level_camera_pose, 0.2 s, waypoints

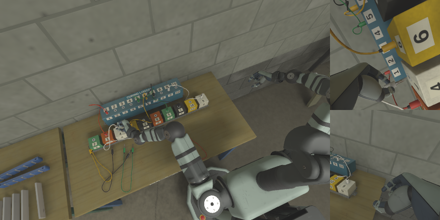R 444 840 594, -56 82 -14, -24 1 97, 15, tips 13 20 104, 12 59 106, 6 36 62, -8 34 55. L -359 988 405, -91 40 2, 6 18 -98, 2, tips 13 -29 104, 13 -49 105, 6 -38 53, -8 -36 47. Base. Camera 1915, -6 89 46, 100 6 0
R611710398444582486476501597015t500500500i500500500m500500500r500500500 L410747351409540502506518402002t500500500i500500500m500500500r500500500 B500500500

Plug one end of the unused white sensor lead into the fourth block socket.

R611710398445582486476501597016t500499500 L410748351409540502506518402000t502485495i503514494r500501501
